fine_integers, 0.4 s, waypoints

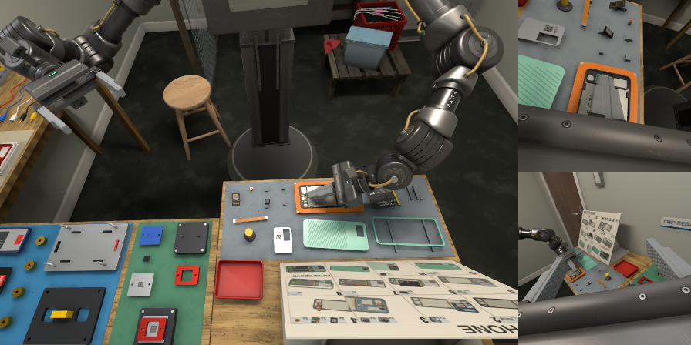R 498 -366 345, 65 76 -7, 76 -65 2, 110. L 571 83 37, -5 -81 -58, -100 6 1, 0. Camera 874 -42 675, -52 -3 -85, 5 100 -6
49798,-36593,34506,-17744,-8417,-16716,11000,57093,8306,3719,16003,-16846,8097,0

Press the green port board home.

49781,-36600,34509,-17760,-8398,-16732,11000,57044,8090,3092,16002,-16847,8092,0
